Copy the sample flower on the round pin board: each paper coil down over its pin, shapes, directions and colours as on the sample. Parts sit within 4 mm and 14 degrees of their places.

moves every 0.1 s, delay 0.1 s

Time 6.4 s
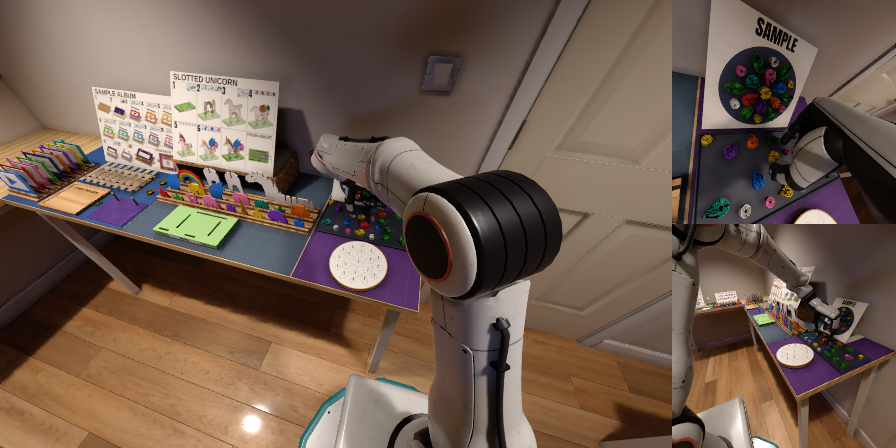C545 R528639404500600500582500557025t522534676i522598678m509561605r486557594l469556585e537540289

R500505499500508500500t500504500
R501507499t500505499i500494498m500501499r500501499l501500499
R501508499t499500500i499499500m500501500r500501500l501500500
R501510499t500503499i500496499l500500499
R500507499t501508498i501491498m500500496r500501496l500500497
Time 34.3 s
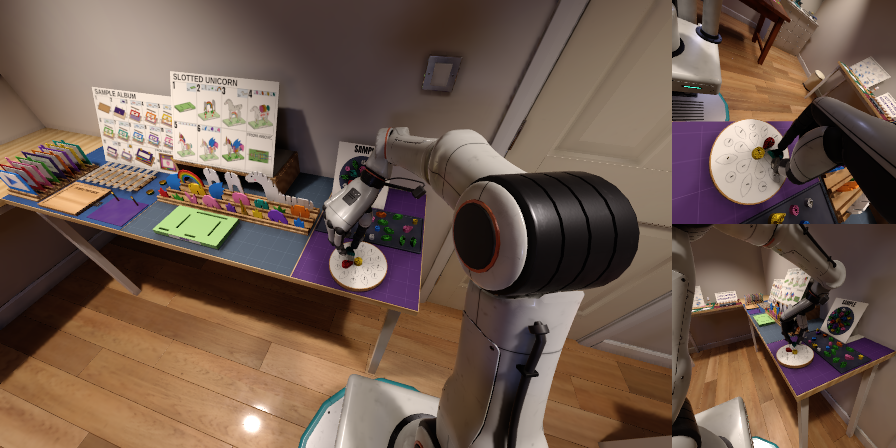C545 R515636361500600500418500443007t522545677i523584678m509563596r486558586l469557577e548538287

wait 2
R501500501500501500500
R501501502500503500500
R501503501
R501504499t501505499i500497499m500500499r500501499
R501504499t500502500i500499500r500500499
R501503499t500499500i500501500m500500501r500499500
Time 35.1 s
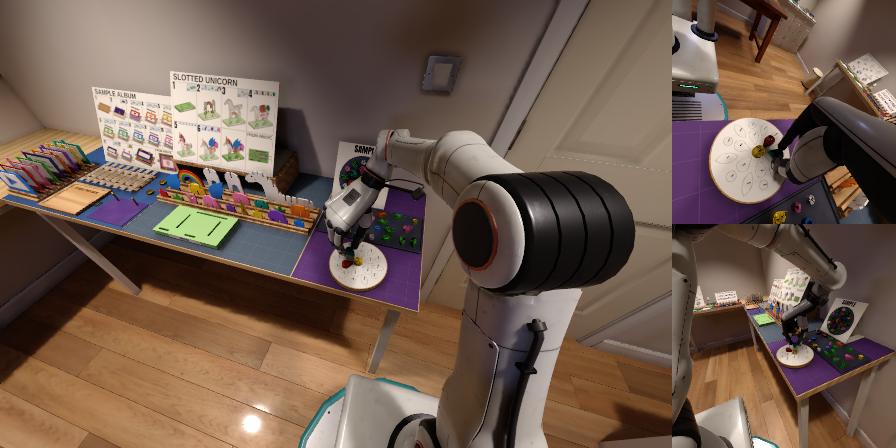C545 R515637362500600499416500445007t522545677i522584678m509563596r486559585l469557577e548538287

R501502499t500499500i500501500m500500501r500500501
Rt500498500i500502500
R501499498t500498500i500503500
R502499497t500495500i499507500m500499501r500500501l500500501
R502499497t500497500m500499504r500500503l501499503
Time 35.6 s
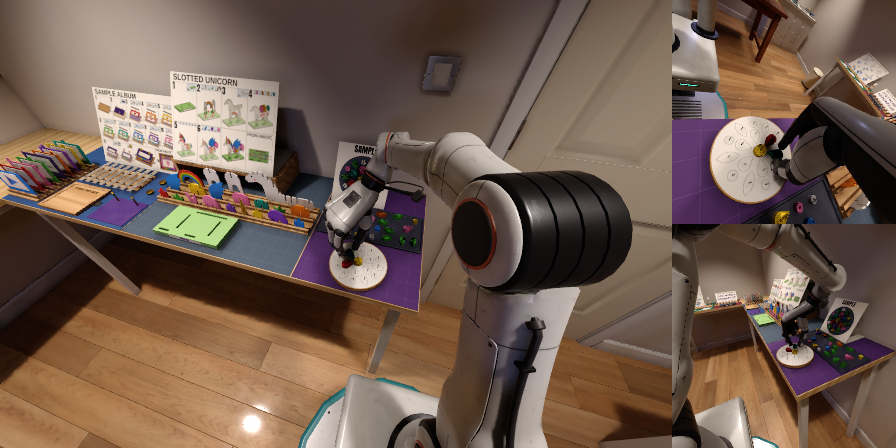C545 R515638362500600500416500445012t521542677i523587678m509563597r486558586l469557577e548538287

Rm500498505l501498504
Rt500501500m499499505r500500503l501498504
Rm499500503r499500503l500500503
Rm500501503r499500503l500500502
R501497499m500501502r500500503l500500502
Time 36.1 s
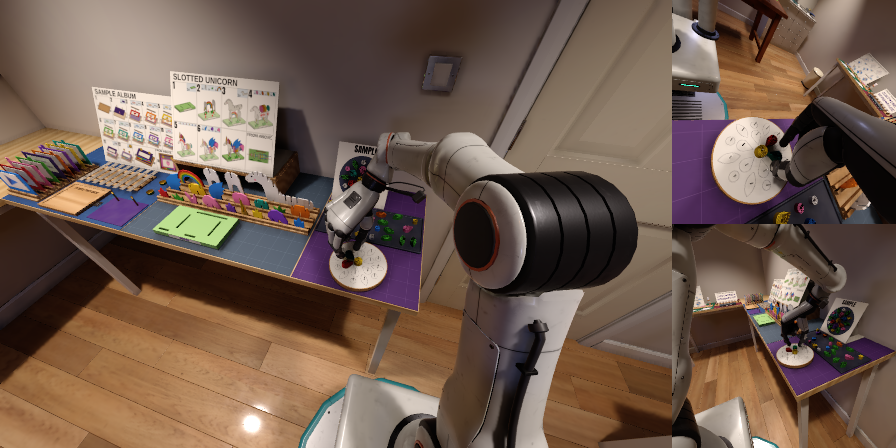C545 R516638361500600500416500445016t521540677i522593679m509561603r486558591l470555582e548538287

R502495499t500499499i500501499r500499502l500500502
R502493499t500497499i500502499r500499502
R501493499t500499500i500501500
R500494503500502500500t500494500i499506500
R499495508500505500500
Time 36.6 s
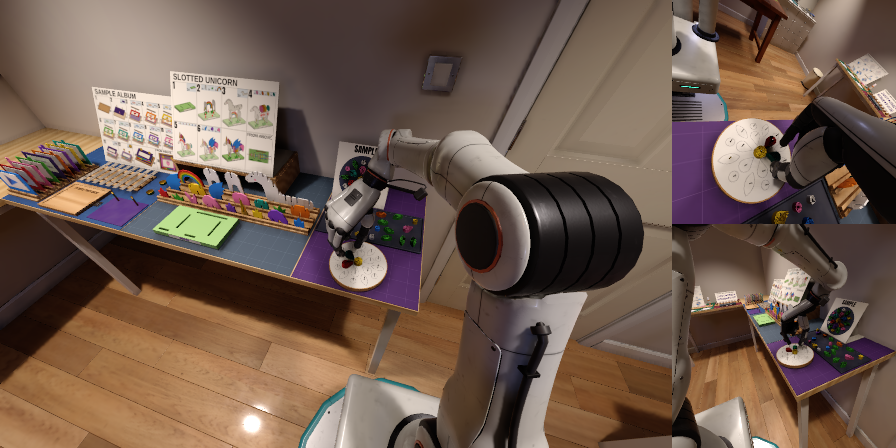C545 R516636362500600500416500446019t521538677i522594678m509562605r486557594l469555585e549538286

R499496514500510500500t500496500
R498497520500513501500l501500500
R497499526501516501500
R496499529501519500500
R496499531501520500500
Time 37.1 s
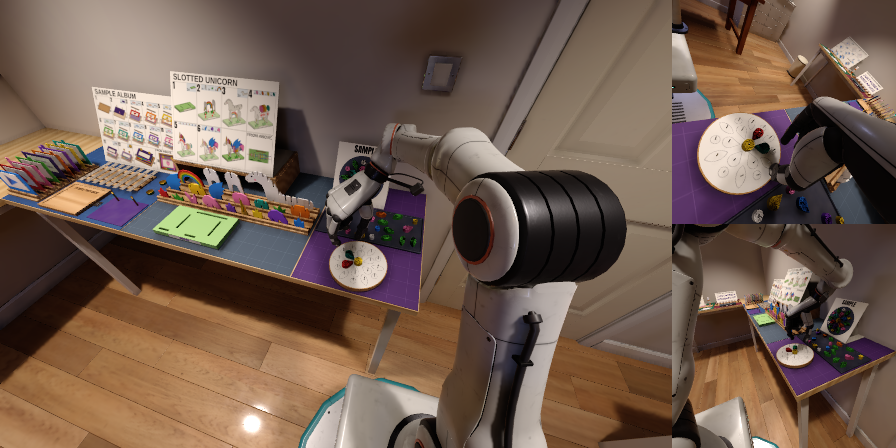C545 R514635373500600499406500467026t521534677i521599678m509562605r486557594l470555585e549540291

R496498531502519500500
R496498531502519500500
R496498530502520501500
R496499530502520501500
R496498531503520500500
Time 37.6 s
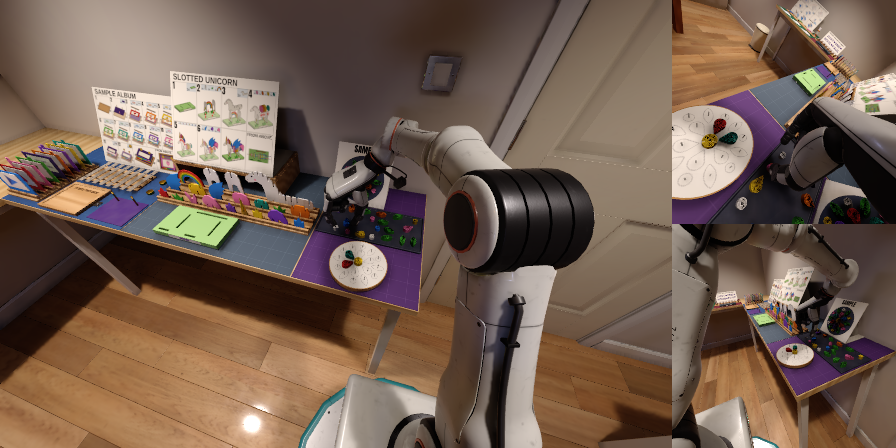C545 R512635390500600498400500503026t521534677i521599678m509562605r486557594l470555585e549543296

R496498531503519500500
R496498530502519501500
R496499530502520501500
R496498530503519500500
R496502525503516500500
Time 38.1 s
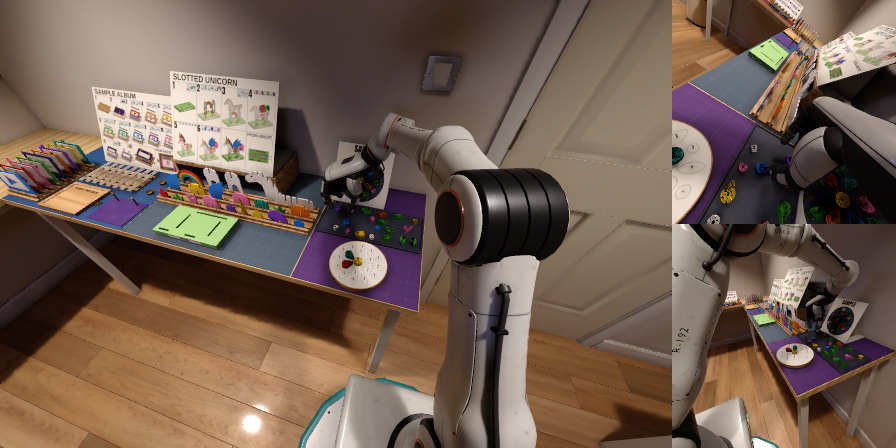C545 R509635407500600498408501539026t521534677i521599678m509562605r486557594l470555585e548546300

R497505521502513500500
R498508513502509500500
R499509508502506500500
R500506503
R501503500
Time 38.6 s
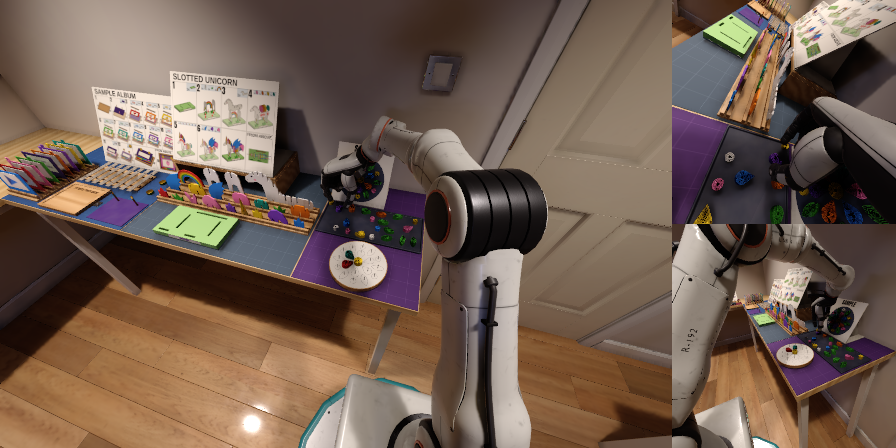C545 R508639416500600499417501555026t521534677i521599678m509562605r486557594l470555585e547547302

R500501499
hold
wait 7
R501498499
hold
hold
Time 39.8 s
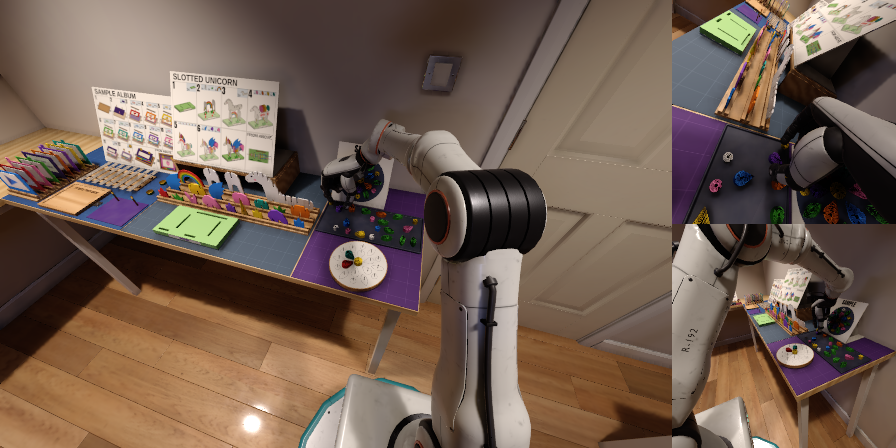C545 R508640416500600500417500555026t521534677i521599678m509562605r486557594l470555585e547547302

hold
R503500498t500506500i500496500
R505502498
R504504499i500496500
R502506499i500499500
R501508499t500504499i500496499m500500497r500500497l500501497
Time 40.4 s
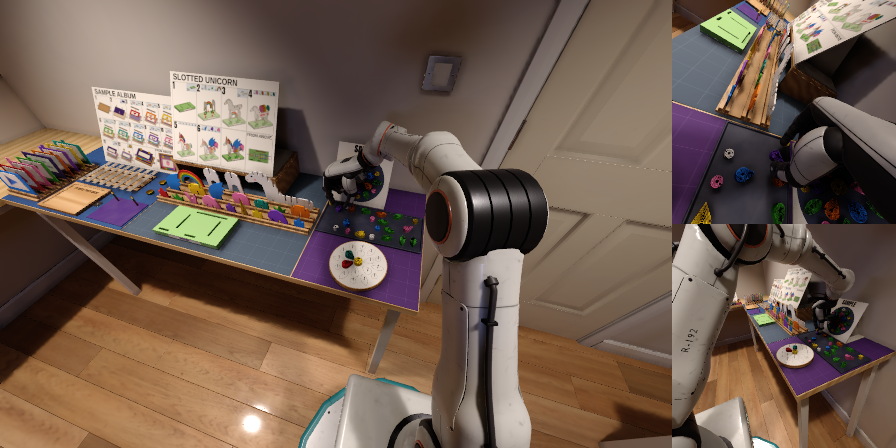C545 R509642416500600500417500555018t521539677i522595678m509562605r486557594l470555585e547548302

R501509499t500500499i499500500m500500501r500500499l500501500
R501507499t500503499i500497499m500500499r500500499l500500499
R501504499i500498500m500500497r500501497l501500497
Rm500500495r500500496
Rm500500495r500500496l501501496
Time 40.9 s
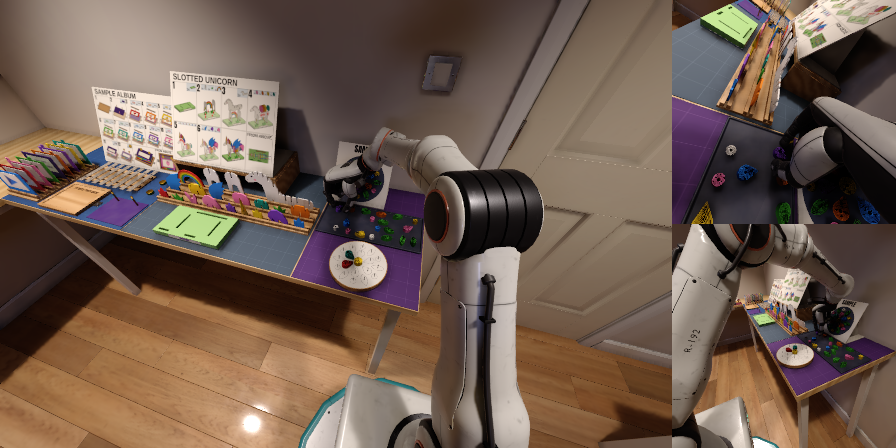C545 R509645416500600500417500555013t521543676i522592677m509562601r486557590l470556581e547548303

R500499499t500498501i500501501m500500505r500500504l500500504
Rt500501501i500498501r500500505l500499505
Rt500502501i500496500
Rt500504500i500494500
Rt500505500i500494500
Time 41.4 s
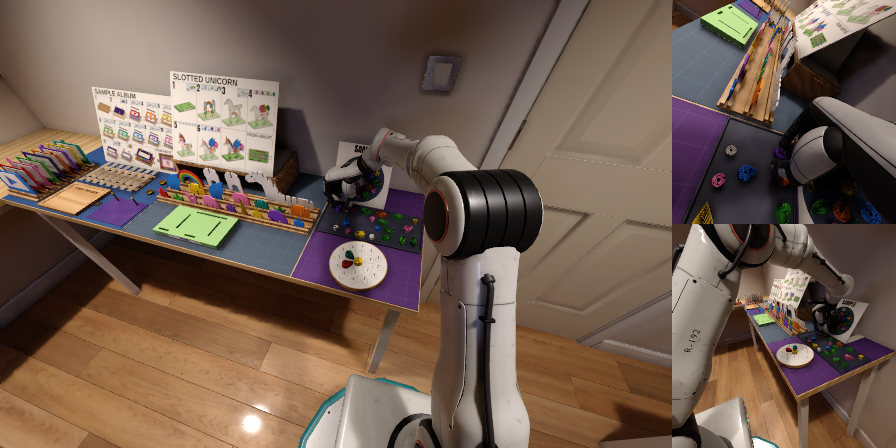C545 R509645416500600500417500555010t521544677i522588678m509562605r486557594l470555585e547548303

Ri500495500
Rt500499500i500498500
Rt500503499i501495498m500500498r500500499l500501499
Rm500499495r500500496l501501497
Rt501506499i501495499l501501496
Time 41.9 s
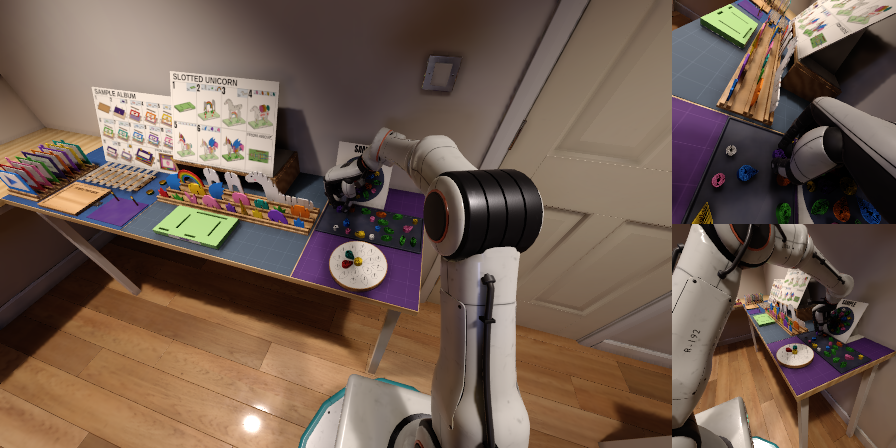C545 R509645416500600500417500555007t521545677i522584678m509562603r486557592l470556583e547548303

Rm500500495r500500496l501501496
Rm500500496r500500496l500500497
Rt500505499m500500496r500501496l500501497
hold
R501497499
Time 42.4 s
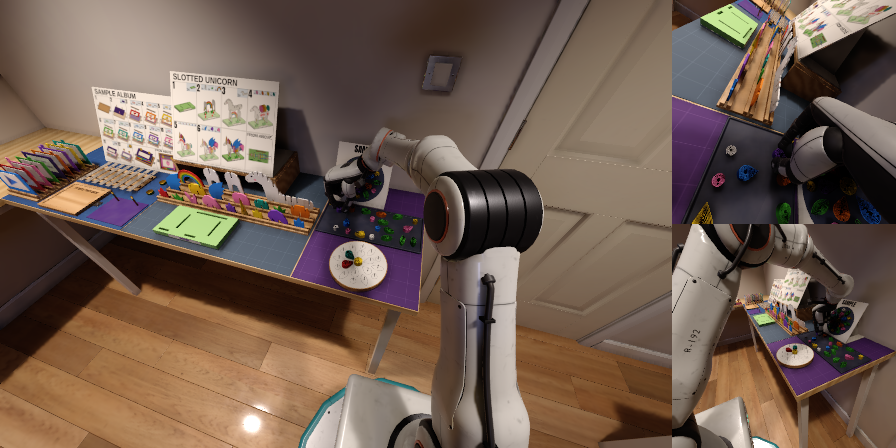C545 R509645416500600500417500555006t521546677i523585679m509562597r486558586l470557578e547548303

R501494499
R501488499m500501499r500501499
R501483498
R501480492500499500500
R503481484500497500500
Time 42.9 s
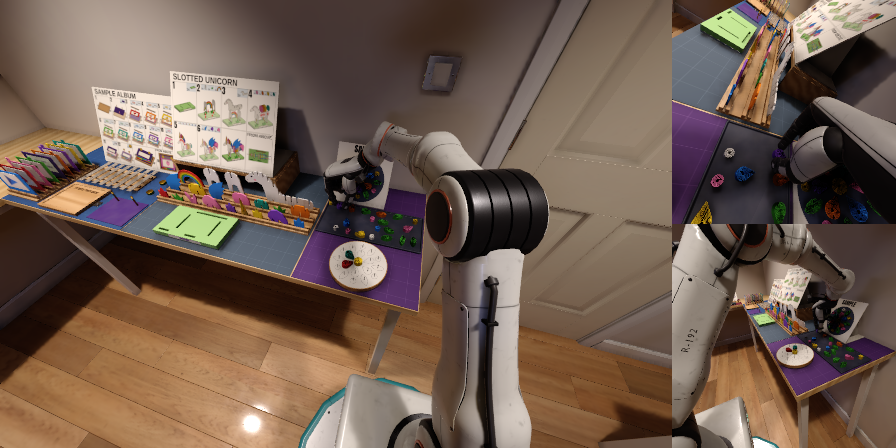C545 R509639414500600500416500555007t521546677i523585679m510563596r486559585l470557577e548546301

R505486473500495500500
R506491463500493500500
R507495453500491500500
R508498448499490500500
R508499446498490500500
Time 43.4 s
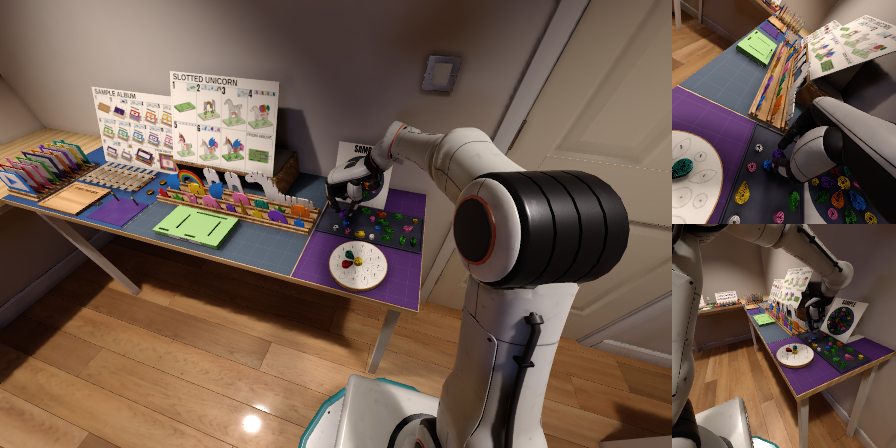C545 R513635394500600502410499543007t521546677i523585679m510563596r486559585l470557577e550537285

R509500445498490500500
R509500444499489500500t501505499
R508499444498489500500
R508499445498489499500
R509500447498490499500
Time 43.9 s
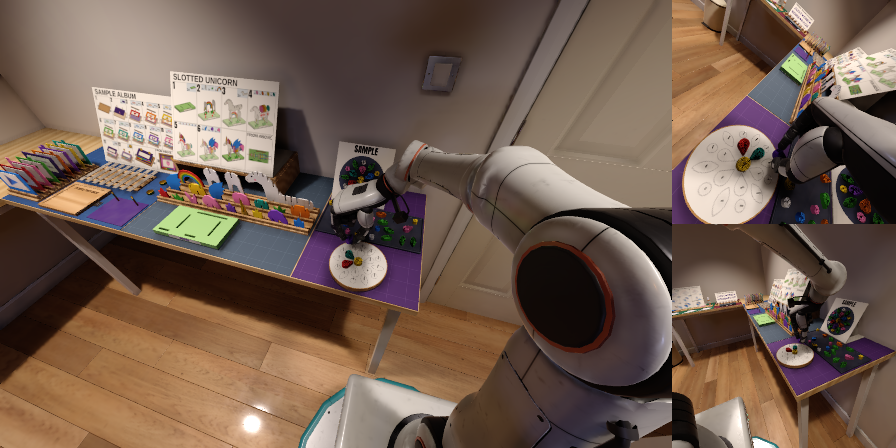C545 R517635365500600502403499525007t521546677i523585679m510563596r486559585l470557577e551531264

R508501453498491500500
R506501462497492500500
R504502475497495499500
R503502486498497499500
R501502493
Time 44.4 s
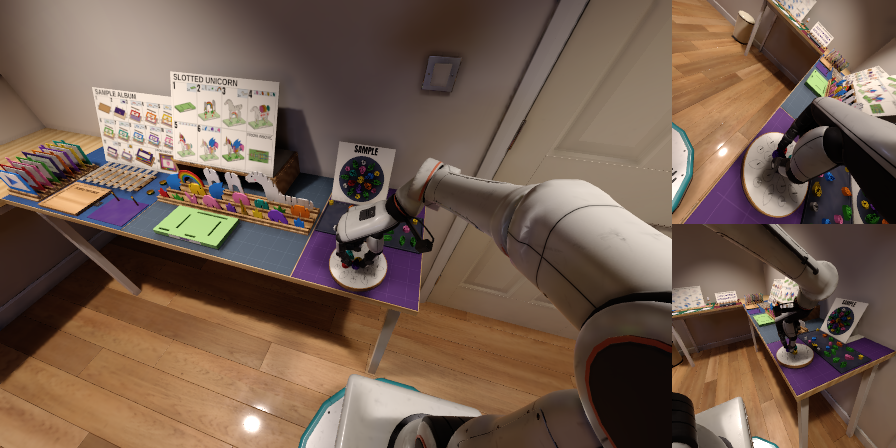C545 R520635348500600501401500514007t521546677i523585679m510563596r486559585l470557577e552530253

R501501497
hold
hold
hold
Rt502506499i500496499
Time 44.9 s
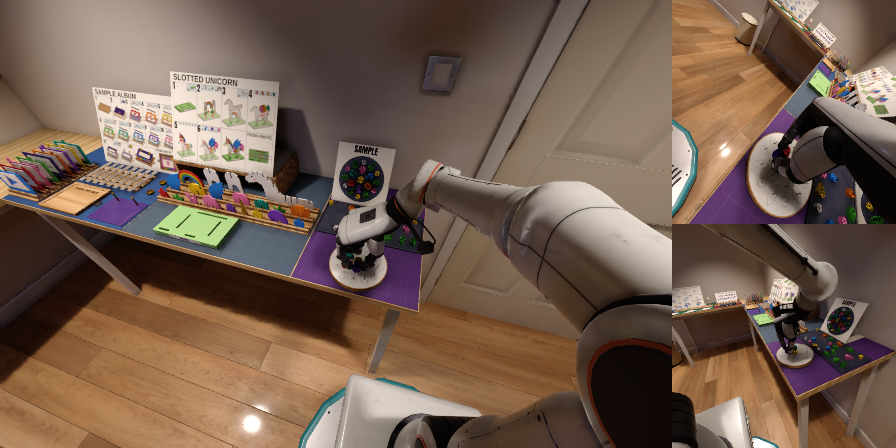C545 R520636347500600500401500513007t521546677i523585679m510563596r486559585l470557577e552530253

hold
hold
hold
hold
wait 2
Rt500505498
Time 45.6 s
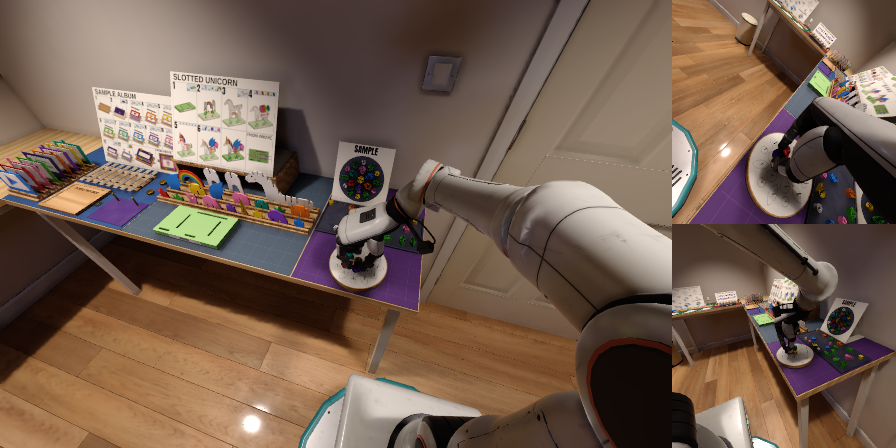C545 R520636347500600500401500513006t523546677i522585679m510563596r486559585l470557577e552530253

hold
hold
hold
R499500500
R498501500
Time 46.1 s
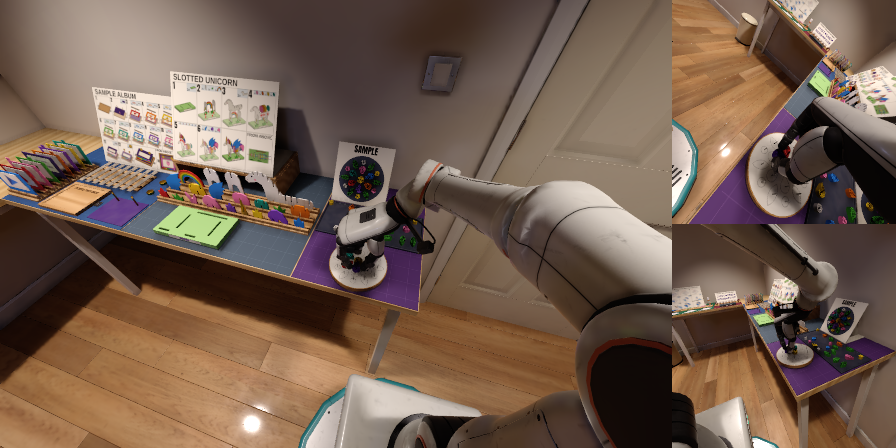C545 R520636347500600500401500513006t522546676i522585679m510563596r486559585l470557577e552530253

R499503500
R500504499t500503499i501497499
R501504499t500501500i500499500
R501504499t500499500i500501500
Rt500499500i499501500
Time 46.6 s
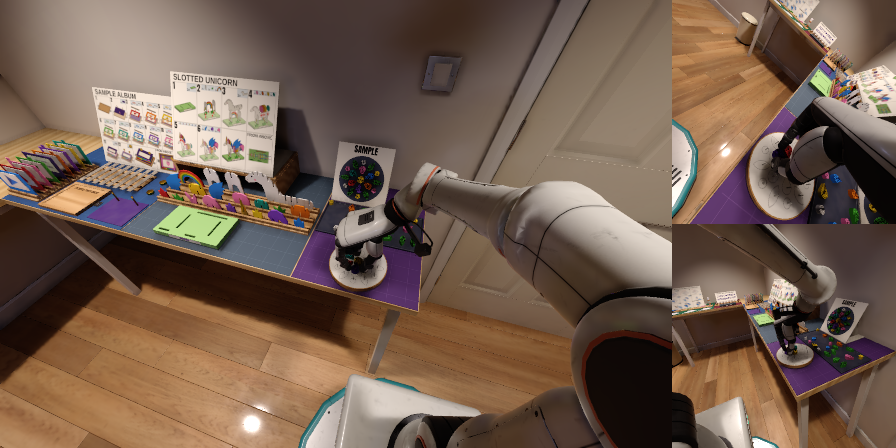C545 R519638347500600500401500513008t522545677i522586679m510563596r486559585l470557577e552530254

R500501500t500498500i499502500
Rt500498500i499503500
Rt500496500i499506500m500500502r500500501l500500501
Rt500498500m500500503r500498504l500499502
Ri500503499r500499506
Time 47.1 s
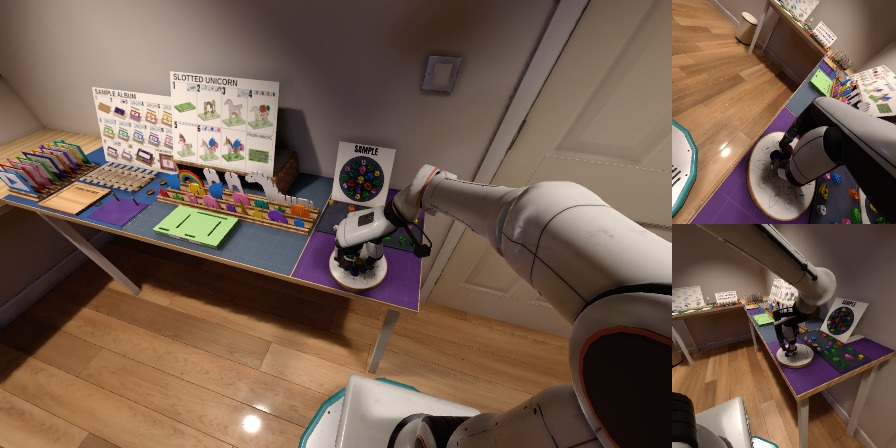C545 R519639347500600500401500513015t522541677i521591679m510563598r486558587l469557578e552530254

Rt499501500i500500499m499500503r500499506l500500502
Rm499500503r500500503l500500502
R501499499t500498500i500503500m499500503r500500502l500500502
R501497499t500497500m500500503l500500502
R501495499m500500503r499500501l501500502
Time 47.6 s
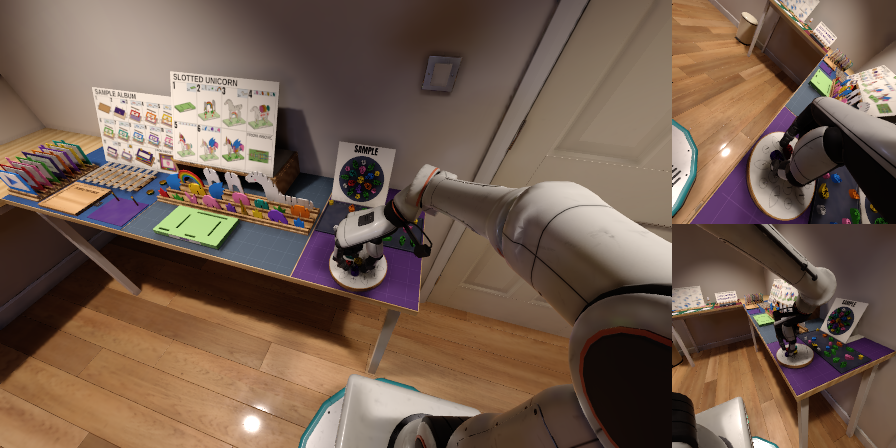C545 R519638347500600500401500513017t521540677i522593678m509563602r486557593l469557582e552530254

R501493500t500496500i500503500l501500502
R502493500500501500500t500497500m500499502r500500501l501499502
R504494503500503500500t500495500i499505500
R508495506500505500500t500497500
R513497512500509500500
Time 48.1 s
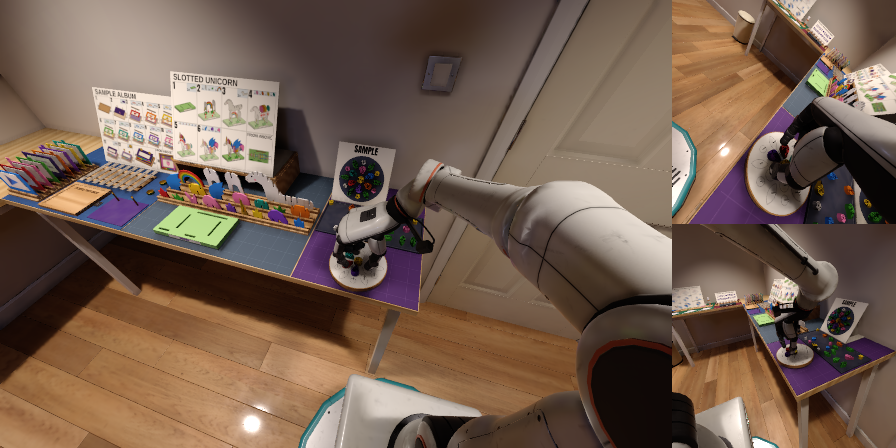C545 R521635349500600500401500517025t521534677i521598678m509562605r486557594l470556584e552530253

R518499517500513501500
R523499522500516500500
R526499525500518500500
R528499526501519500500
R528500526501519499500
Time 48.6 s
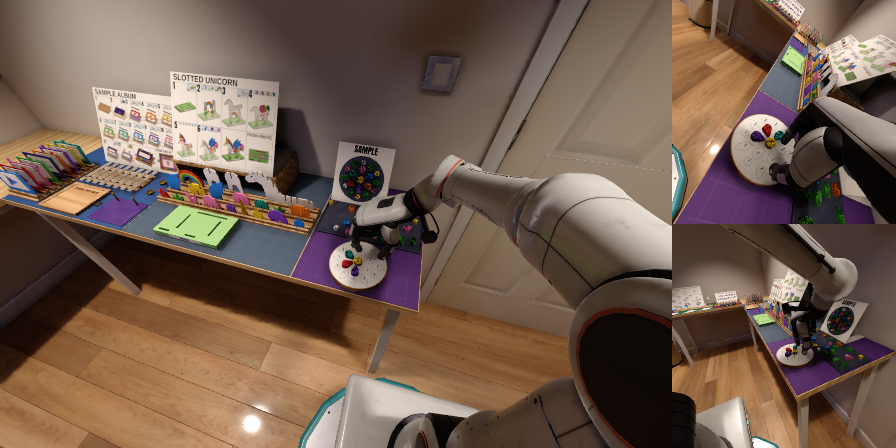C545 R533635360499600499411500546025t521534677i521599678m509562606r486557594l470556584e552530256

R527499526501519499500
R527499526501519499500
R527499525501519499500
R527498526501519499500
R527499526502519499500
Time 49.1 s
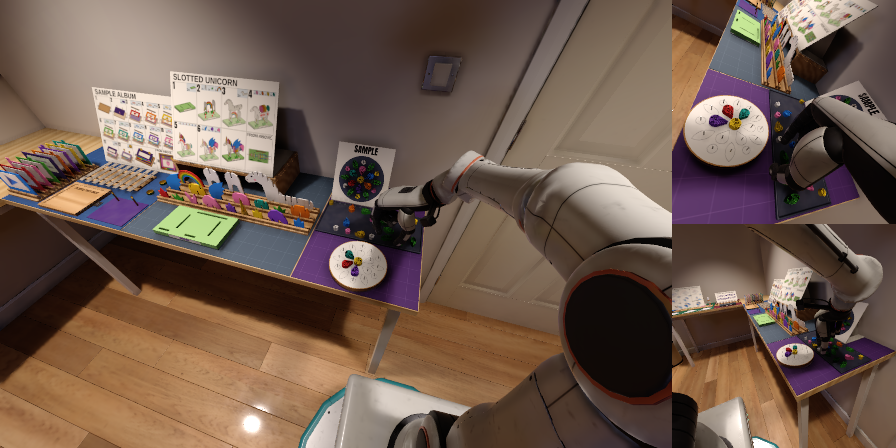C545 R547635375499600498433501574025t521534677i521599678m509562606r486557594l470556584e554530261

R527499526502519499500
R527499525501519499500
R527500525501518499500
R523502522502516499500
R518506517502513499500
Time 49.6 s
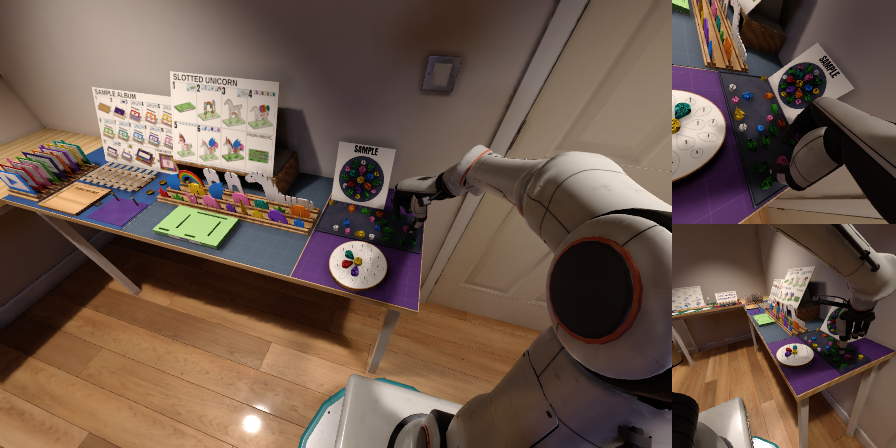C545 R562635388499600499461500592025t521534677i521599678m509562606r486557594l470556584e556532267

R512509511501509499500
R507510506501505499500
R502507503
R501504501
hold
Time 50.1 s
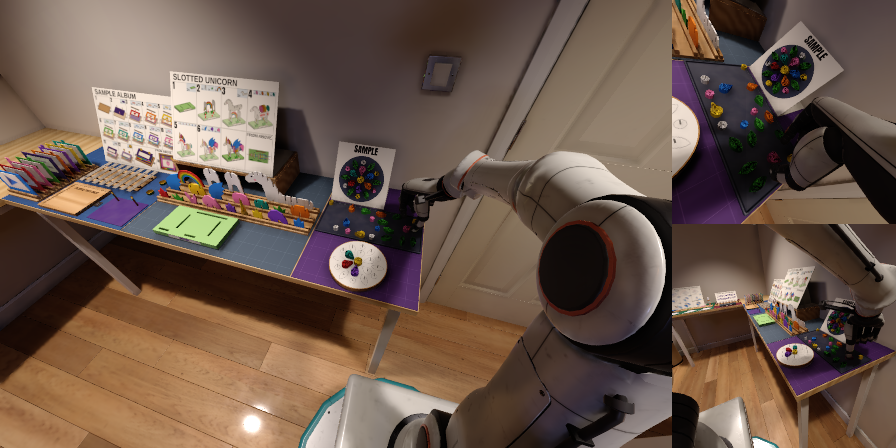C545 R565640392499600500470500595025t521534677i521599678m509562606r486557594l470556584e557532271

hold
hold
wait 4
R499500498t500506500i500495500
R498502498
R498504498i500495500
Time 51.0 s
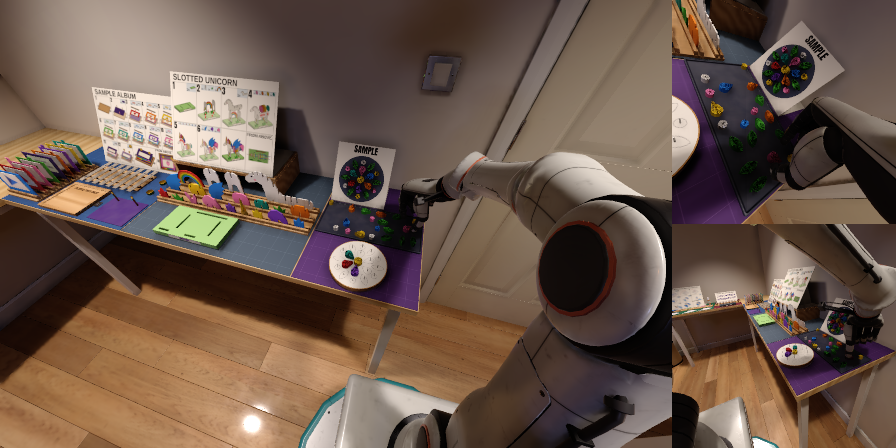C545 R565640392500600500470500595019t521538677i521596678m509562605r486557594l470556584e557532270

R499506499t500503499m500500499r500500499
R500508499t500504499i500496499m500500496r500500496l500500497
R500509499t500501500i500498500m500501500r500500499l500500501
R501507499t500502500i500497500m500500499r500500498l500500499
R501504499t500497501i500501501m500500503r500500502l500500502
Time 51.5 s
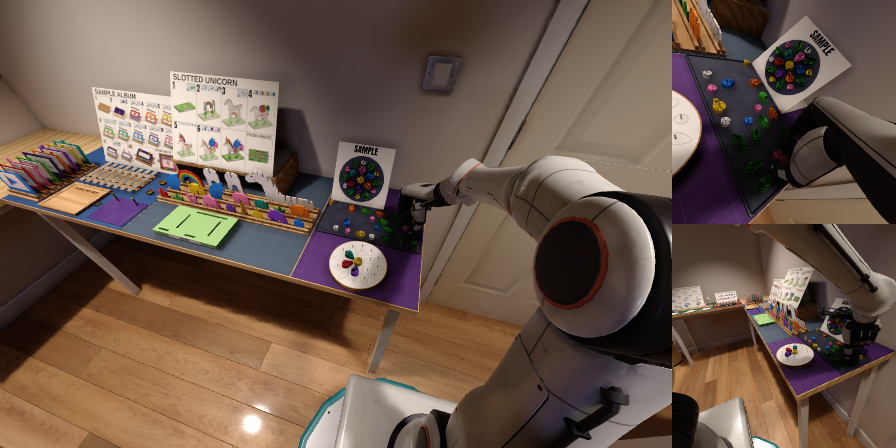C545 R565645392500600500469500595014t521542676i522592678m509562604r486557592l470556584e557533272

R500501499
Rt500498500
Rt500503500i500496500
Rt500506500i500494500
Rt500505500i500493499
Rt500505500i501493500
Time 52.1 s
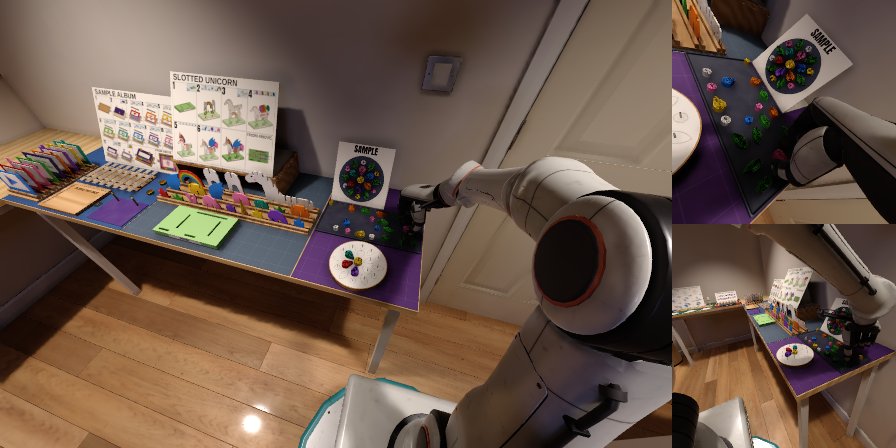C545 R564645392500600500470500595009t521544677i522589679m509562606r486557593l469556585e557533272

Rt500504500i501494500
Rt500502499i500498499m500500499
Rt500504499i500496498m500500496r500501497l501500497
Rt500504498m500499495r500500496l501501496
Rt500507499i501494499m500500495r500500496
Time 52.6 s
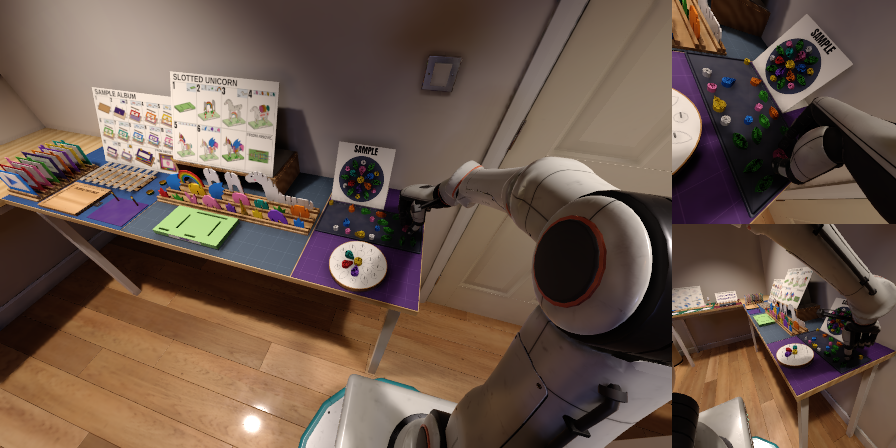C545 R564645392500600500470500595007t521546677i522585678m509562603r486557592l470556583e557533272

Rm500500495r500500496l500501496
hold
Rm500500497r499501497l500501497
R500497500
R500494500
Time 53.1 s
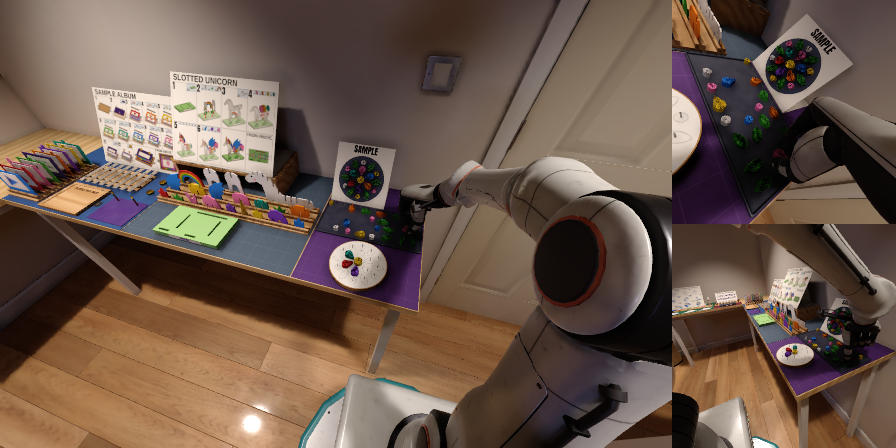C545 R564645392500600500470500595006t521546677i522585679m509562597r486558586l469558578e557533272

R500489499
R500484499500501500500
R499481498500503499500
R497482497500505500500
R494486494500509500500
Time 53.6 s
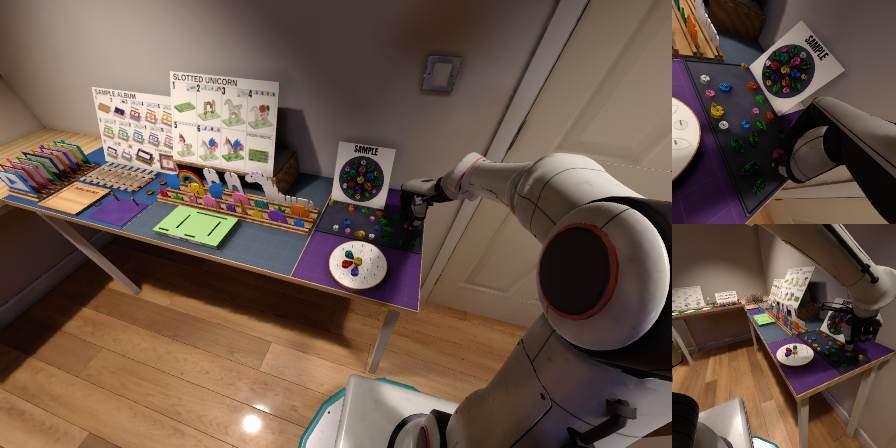C545 R564638392500600500472500596006t521546677i522585679m509562596r486558586l469558577e556532268

R493490493499513500500
R491495492499515500500
R490499492500516499500
R489499492500516499500
R489499492500515500500
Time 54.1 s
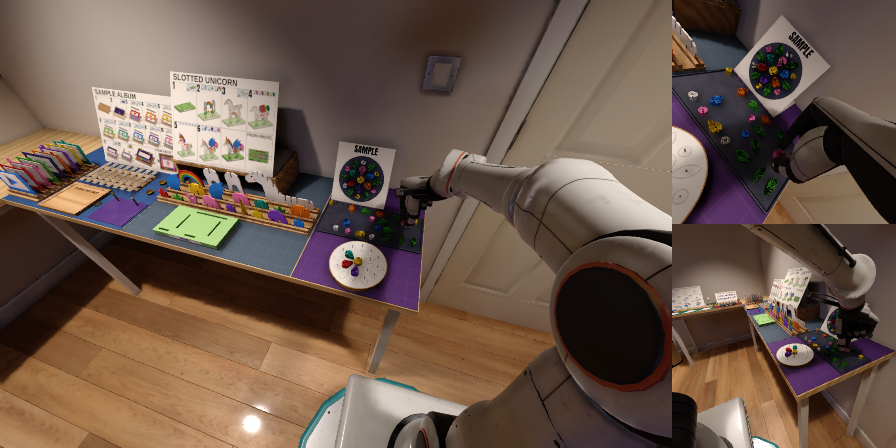C545 R559635388500600500498500600006t521546677i522585679m509562596r486558586l469558577e553530259

R490500492500516500500
R490500492500517499500
R490500491500517499500t502506498m500500499r500501499
R489499491500517499500
R488499491499518500500
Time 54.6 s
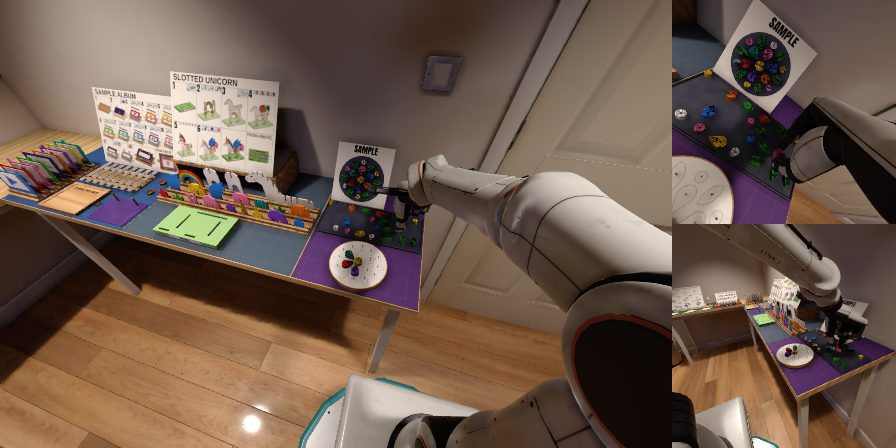C545 R554635384500600501529500596006t522546677i522585679m510562596r486558585l469558577e551530254

R488500491499519500500
R488500491499520500500
R488500491499519500500
R488500491499519500500
R488501490499519500500
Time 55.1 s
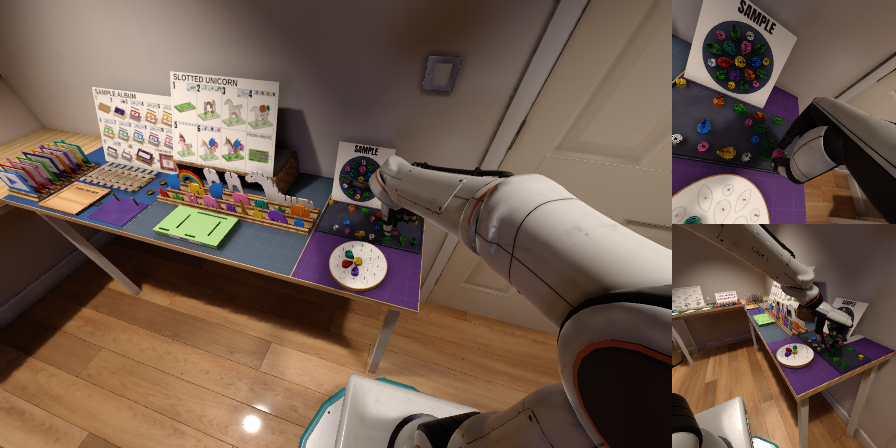C545 R547634379499600501561500579006t522546677i522585679m510562596r486559585l469558577e550530256

R488501490499519500500
R488501490498519500500
R488501490498519500500
R488500490498519500500
R487501490498520500500
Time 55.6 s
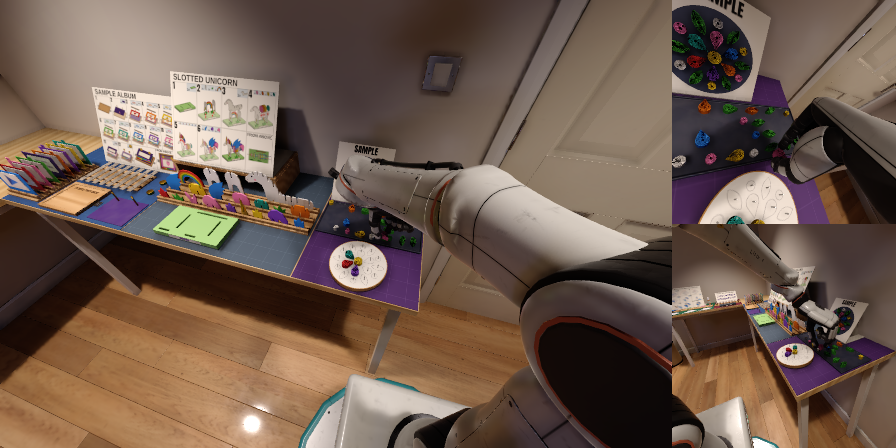C545 R541634375500600501585499553006t522546677i522585679m510562596r486559585l469558577e547531262

R487501490498519501500
R488501490499519501500
R488501490499519500500
R488501490498520500500
R488501490498520501500t500506499
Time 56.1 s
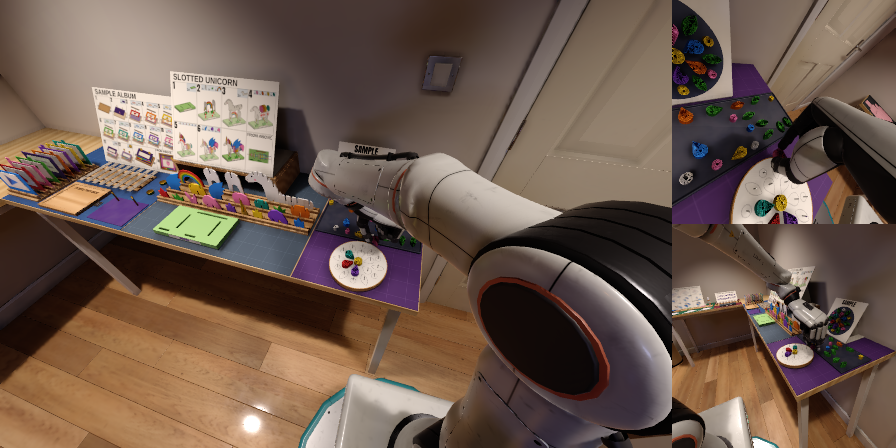C545 R534634370501600502598499519006t522546677i522585679m510562596r486559585l469558577e542533270

R487501490498519501500
R487501490498519501500
R488501490498519501500
R490501491499516501500
R492502493499512501500
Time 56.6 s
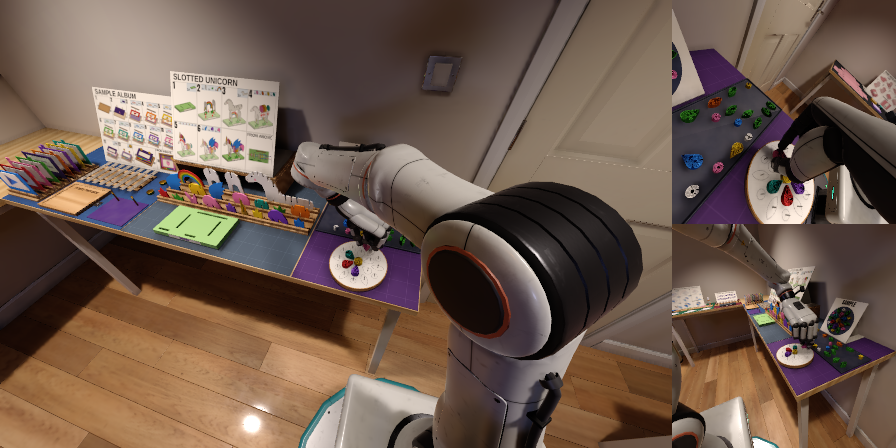C545 R528635365501600501599499483006t522546677i522585679m510562596r486559585l469558577e537536278

R495502495499509501500
R497503496499505501500
R499501497499502501500
hold
hold
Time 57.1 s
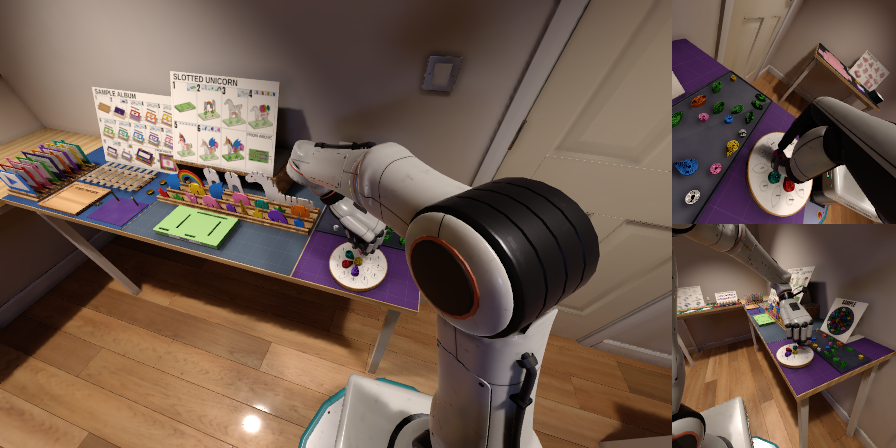C545 R525636363500600500596500472006t522546677i522585679m510562596r486559585l469558577e536537280

hold
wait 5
R500500501500499500500
R499500502500498500500
R500500501500497500500
R500500500500497500500
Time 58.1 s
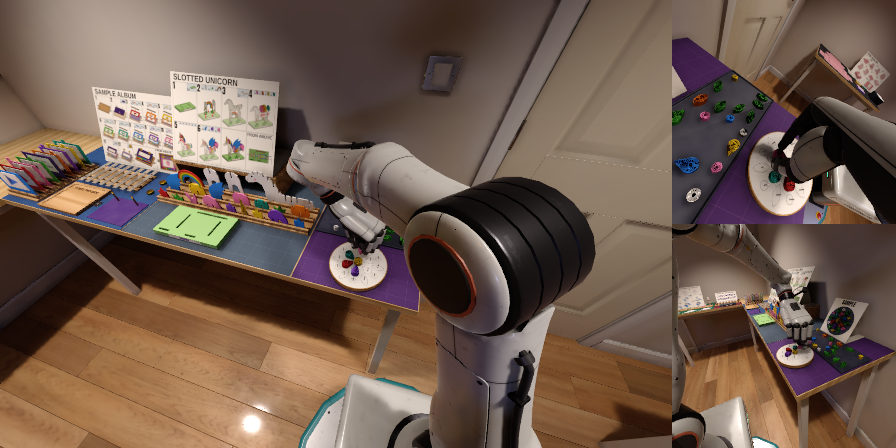C545 R525636364500600500597500474006t522546677i522585679m510562596r486559585l469558577e536537280

R500502500
R500503500t500504499i501496499
R501504499t500501500i500499500
R501503499t500499500i500501500
R501502499t500499500i500501500
